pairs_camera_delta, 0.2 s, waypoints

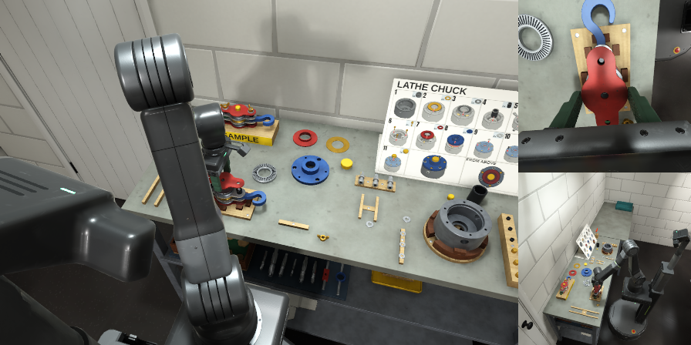R -108 17 1081, 7 66 74, -29 73 -62, 65. Base. Camera 921, -7 -66 -75

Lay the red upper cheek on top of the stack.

position x=+0 y=+5 z=+7 grip=-9 | base forward=+1 left=+0 turn_left=+0.0
